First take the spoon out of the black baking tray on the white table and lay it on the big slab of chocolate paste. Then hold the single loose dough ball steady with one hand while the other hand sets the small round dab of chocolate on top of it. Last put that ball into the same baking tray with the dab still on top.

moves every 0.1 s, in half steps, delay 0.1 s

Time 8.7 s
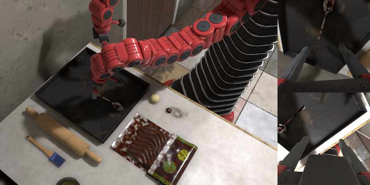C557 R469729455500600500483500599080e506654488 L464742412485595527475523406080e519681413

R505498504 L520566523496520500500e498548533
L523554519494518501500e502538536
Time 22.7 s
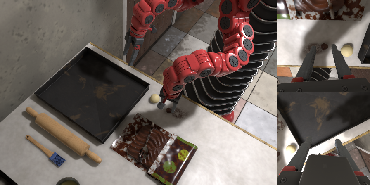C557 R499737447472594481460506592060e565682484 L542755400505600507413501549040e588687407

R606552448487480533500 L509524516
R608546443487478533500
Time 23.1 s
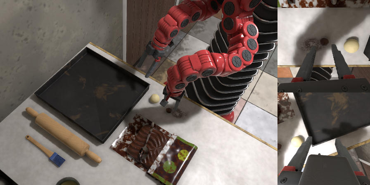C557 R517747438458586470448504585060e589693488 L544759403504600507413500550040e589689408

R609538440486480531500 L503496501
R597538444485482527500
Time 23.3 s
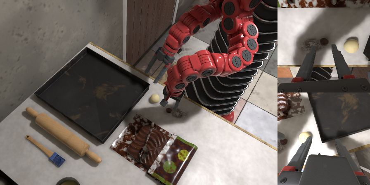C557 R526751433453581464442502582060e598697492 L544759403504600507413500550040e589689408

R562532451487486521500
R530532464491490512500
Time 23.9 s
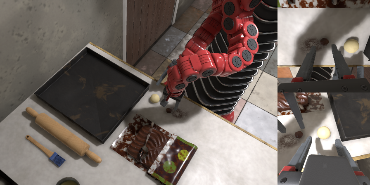C557 R536757425446572456436500577060e603703495 L544759403504600507413500550040e589689408

hold
hold
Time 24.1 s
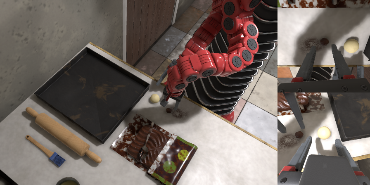C557 R536757424447572455436500577060e603703495 L544759403504600507413500550040e589689408

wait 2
R504496502
hold
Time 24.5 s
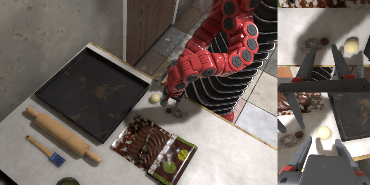C557 R536757424447572455436500577060e603703495 L544759403504600507413500550040e589689408

hold
hold
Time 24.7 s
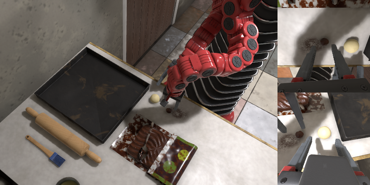C557 R536757425447572455436500577060e603703495 L544759403504600507413500550040e589689408

R489510493 L498516501
R479522484 L498532501
R469532478 L497544502
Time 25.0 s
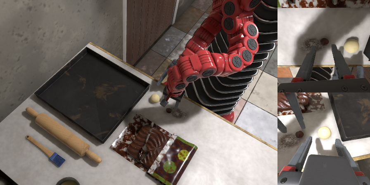C557 R535758424447572455436500577060e600704494 L544760403504600508413500550040e589690409

R468532477 L498540504
R472530479 L499536503
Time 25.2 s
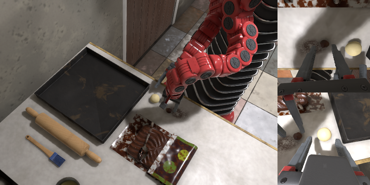C557 R533762421446572456436500577060e596706493 L544765403505600508413500550040e588692410

R475526484 L503530505
R483526487 L505520504
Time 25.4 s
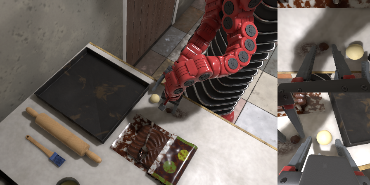C557 R530765419446572456436500577060e592707491 L544768403505600508413500550040e588694410

R482520489 L502508503
R488512491
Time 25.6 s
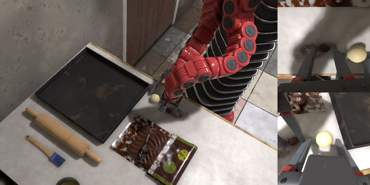C557 R528767418446572456436500577060e589708491 L544770403505600508413500550040e588695411

hold
hold
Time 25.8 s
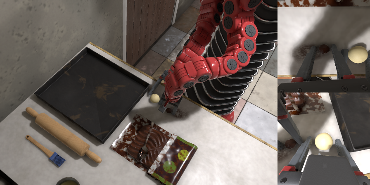C557 R527768417446572455436500577060e588708490 L544770403504600507413500550040e588695411

R502496503500500500478 L502496503500500500484
hold
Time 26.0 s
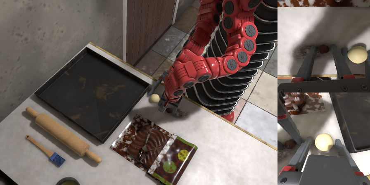C557 R527769417447572455436500577060e588708490 L544770403504600507413500550040e588695411

L501498502
R501498502
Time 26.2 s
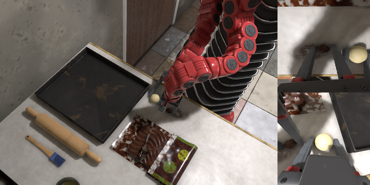C557 R527768417446572456436500577039e588708490 L544770403505600507413500550029e588695411

L501498502
hold
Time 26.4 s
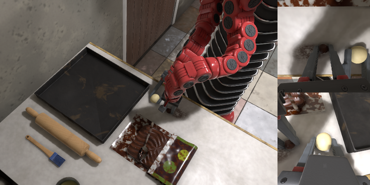C557 R527768417446572455436500577039e588708490 L544770403505600508413500550024e588695411

hold
L501480502
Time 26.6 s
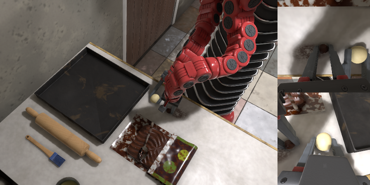C557 R527768417446572455436500577039e588708490 L544770403505600507413500550024e588695411

L499464503500502500500
L493446511500510500500
